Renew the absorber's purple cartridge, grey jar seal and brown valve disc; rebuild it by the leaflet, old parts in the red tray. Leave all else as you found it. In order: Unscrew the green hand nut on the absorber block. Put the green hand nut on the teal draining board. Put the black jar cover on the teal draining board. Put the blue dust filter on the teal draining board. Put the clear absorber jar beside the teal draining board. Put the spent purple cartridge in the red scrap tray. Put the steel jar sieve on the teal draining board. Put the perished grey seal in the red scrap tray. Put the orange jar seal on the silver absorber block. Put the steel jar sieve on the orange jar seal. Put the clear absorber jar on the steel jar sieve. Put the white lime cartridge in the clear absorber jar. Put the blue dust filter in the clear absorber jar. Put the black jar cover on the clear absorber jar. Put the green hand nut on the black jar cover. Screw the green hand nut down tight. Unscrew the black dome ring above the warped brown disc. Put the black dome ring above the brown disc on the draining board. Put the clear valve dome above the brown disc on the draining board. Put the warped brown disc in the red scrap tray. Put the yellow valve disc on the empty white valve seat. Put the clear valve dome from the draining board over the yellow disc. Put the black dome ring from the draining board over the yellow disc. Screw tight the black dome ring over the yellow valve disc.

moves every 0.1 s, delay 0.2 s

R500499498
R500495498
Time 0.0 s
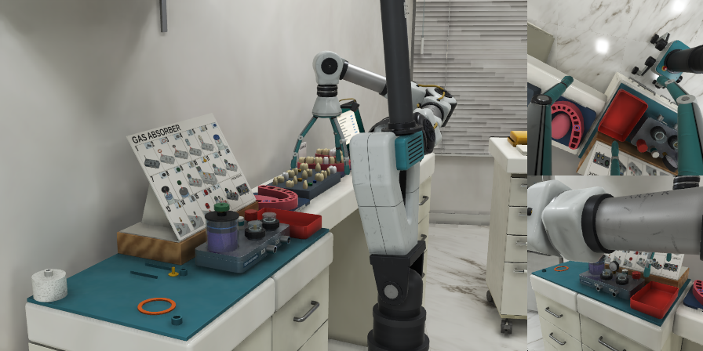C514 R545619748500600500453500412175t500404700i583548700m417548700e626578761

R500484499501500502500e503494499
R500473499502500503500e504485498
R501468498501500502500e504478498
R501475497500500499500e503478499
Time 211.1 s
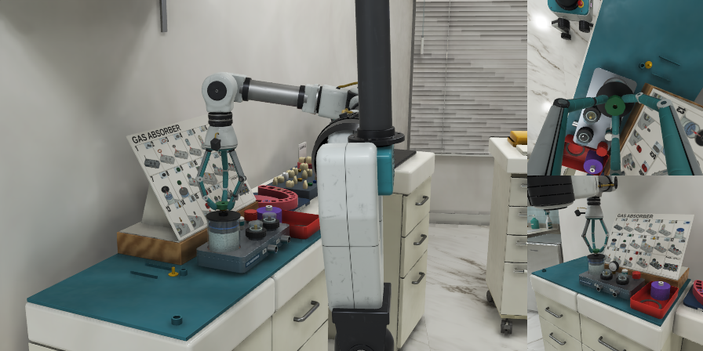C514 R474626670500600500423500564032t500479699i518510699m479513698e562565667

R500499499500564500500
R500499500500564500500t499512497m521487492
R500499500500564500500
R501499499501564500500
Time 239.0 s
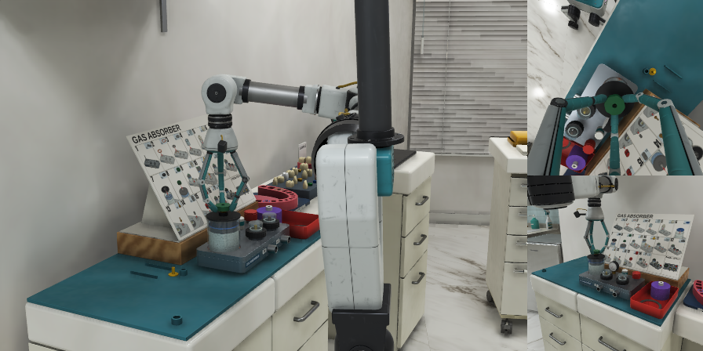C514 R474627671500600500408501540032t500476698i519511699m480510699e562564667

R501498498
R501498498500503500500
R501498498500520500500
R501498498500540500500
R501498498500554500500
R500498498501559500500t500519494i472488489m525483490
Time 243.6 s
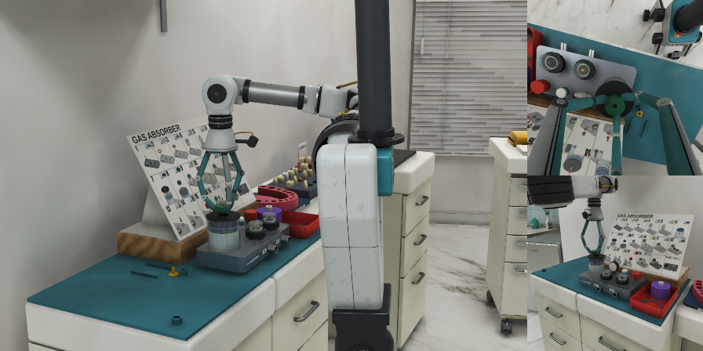C514 R474627671501600500431500427031t500478698i520507699m483514699e562564667

R501499499500499500500
hold
R500498499t501526491i453500481m528462481
hold
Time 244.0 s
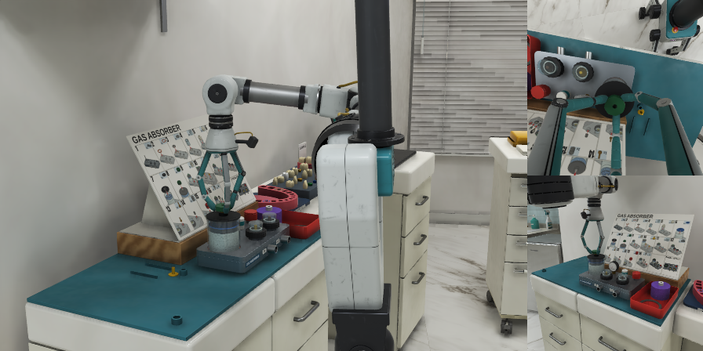C514 R474627670500600500429500430031t500478698i519508699m481513699e563564667

hold
R501499499500500500500
hold
hold
hold
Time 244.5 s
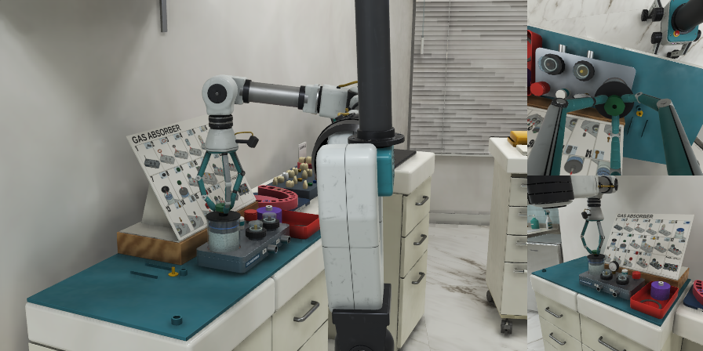C514 R474627670501600500431500428031t500478698i518509699m480512699e562564667

R501499499500500500500
hold
Rt501525492i456498482m529462481
hold
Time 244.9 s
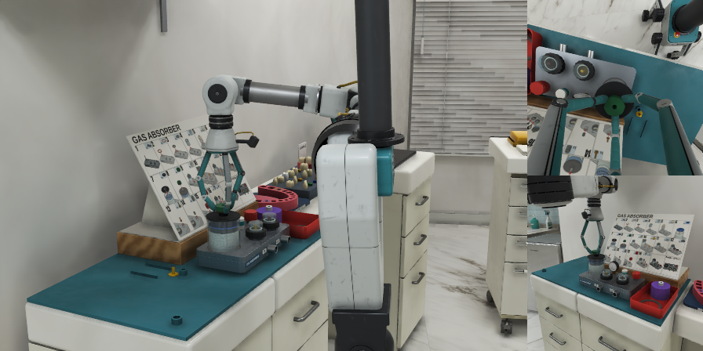C514 R474627670500600499432500427031t500478698i518510699m480512699e563564667

hold
Rt500513496i479495493m518484493
Rt500501500i500500501m501500500
Rt500499500i501501500m499500500
Rt500498500i500502500m498499500
Rt500498500i500502499m498499500
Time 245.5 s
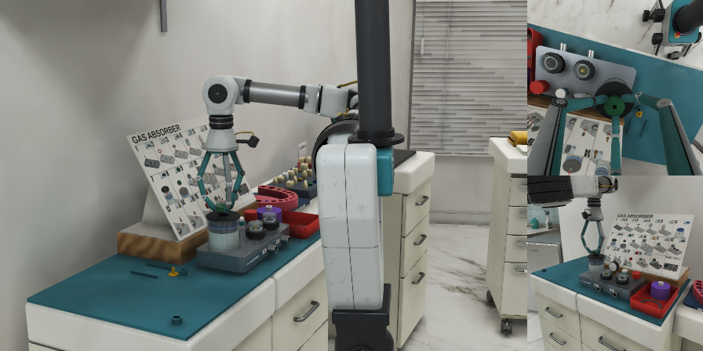C514 R474627670500600500432500427032t500478698i519509699m480514699e563564667

Rt500498500i501502500m498500500
Rt500498500i501502500m497501500
Rt500499500i501502500m498500500
Ri502502500m499500500
Rt500499501i503502500
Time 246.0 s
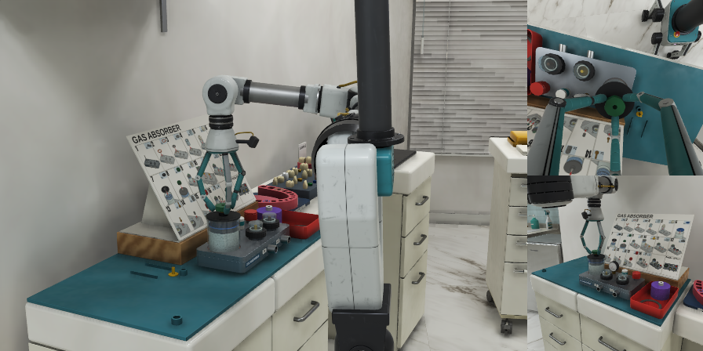C514 R474628670501600499431500427040t500474698i521512699m476514699e563564667

Rt500498501i503502500
Rt500497501
hold
Rm499501500
hold
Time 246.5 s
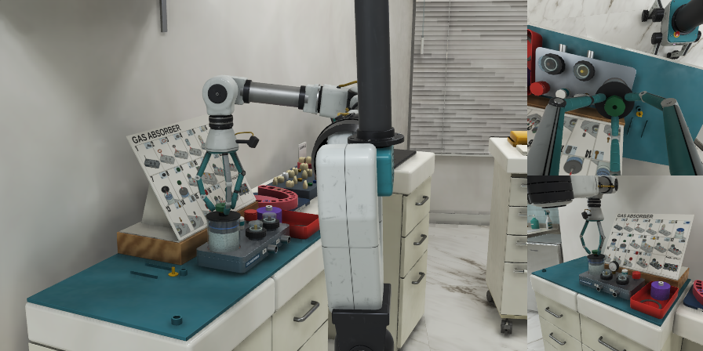C514 R474628670501600499431500427044t500471699i525514699m475514699e563564667

hold
R500486499500503500500
R500475500501504500500
R503472504501510500500
R509477509500516500500t500497500i503502500m498501500
R517486517500520500500t500491500i508505500m493504500
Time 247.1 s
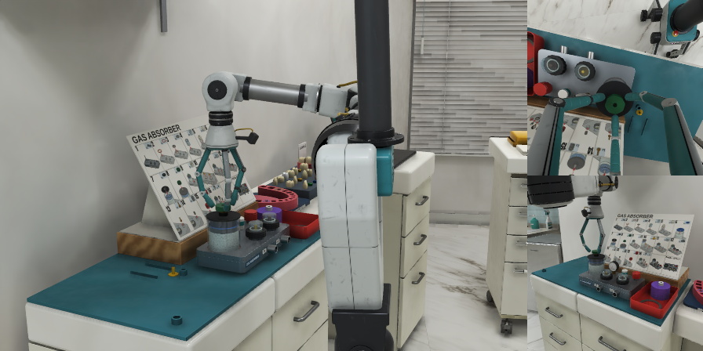C514 R474624671500600500429500429046t500471699i525514699m474515699e562564667

R524493524500521500500m493504500
R530501530501522500500
R533506533501522500500
R534510535501522500500
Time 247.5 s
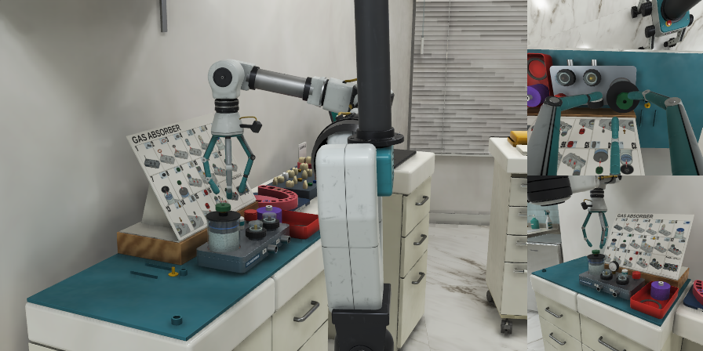C514 R479618676500600500416500446060t500463699i531518699m469518699e566562666

R534513535500522500500
R533517534500522500500e519493492
R532519532500522500500e516496493
R528521529501522500500
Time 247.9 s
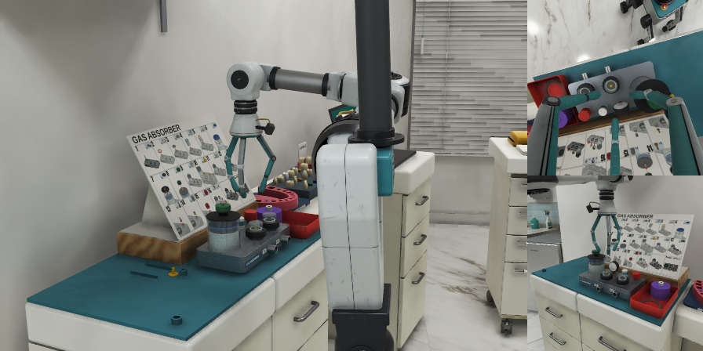C514 R490622689500600500404500472063t500462699i533519699m467519699e575556663

R525522525501522500500
R519522519501522500500
R515521513501522500500
R509519508501522500500
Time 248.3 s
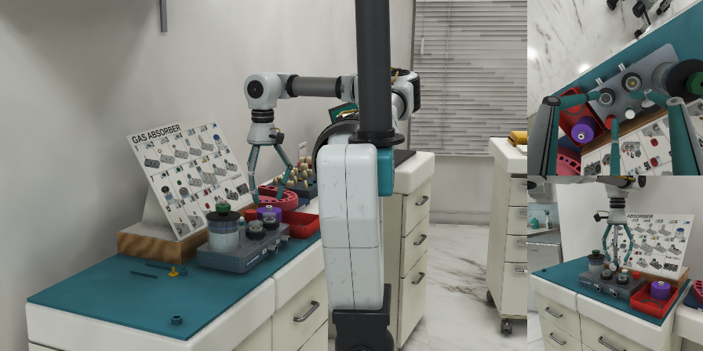C514 R501630701500600500400500499063t500462699i533519699m467519699e581554660

R505515504501521500500
R502509501501514500500
R501503499
hold
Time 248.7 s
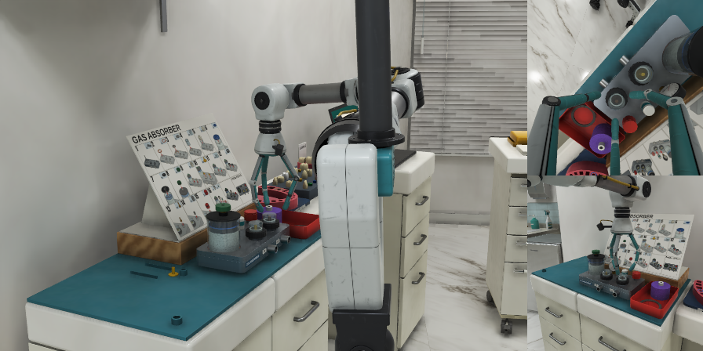C514 R504637705501600500404501526063t500462699i533519699m467519699e581554660

R501498498500500501500
hold
hold
R500498498500500500500
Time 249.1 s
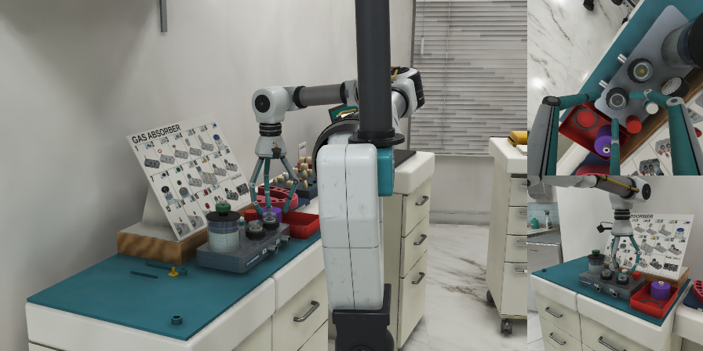C514 R505638705500600501405500532063t500462699i533519699m467519699e582553660

hold
hold
R501499499
hold
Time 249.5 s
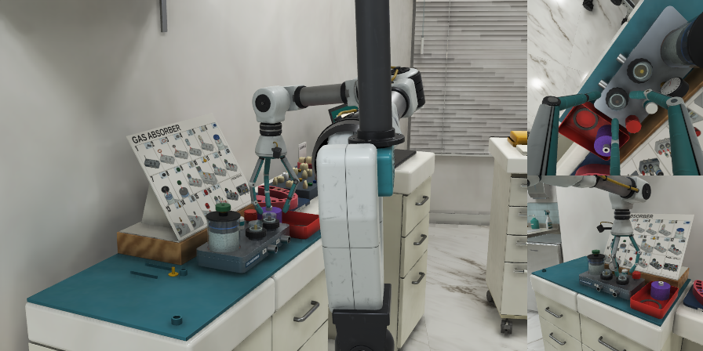C514 R505638705500600500405500532063t500462699i533519699m467519699e582553660

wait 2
R498505500
R497513502500501500500
R497519502
R499520501500502500500t500502500i498499500m502499500
R500517499t500505500i496498500m504498500
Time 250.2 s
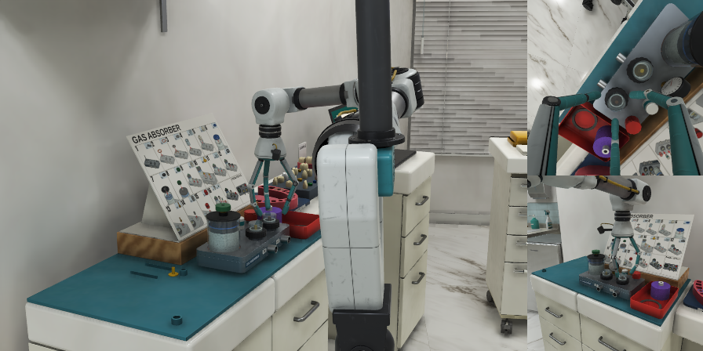C514 R504641706500600500405500532063t500462699i533519699m467519699e581554660

R500513498
Rt500505500i496498500m504497500
R501502498t500504500i497497500m504497500
Rt500499500i497497500m504497500
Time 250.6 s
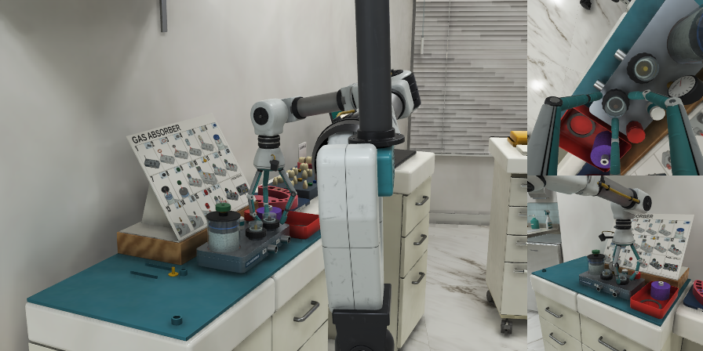C514 R503647706500600500406500534056t500466699i530518699m470517699e579555661

Rt500507499i491495499m509495498
Rt500521494i474484492m527484491
Rt500535488i458475482m543475481
Rt500536487i455473479m546473479
hold
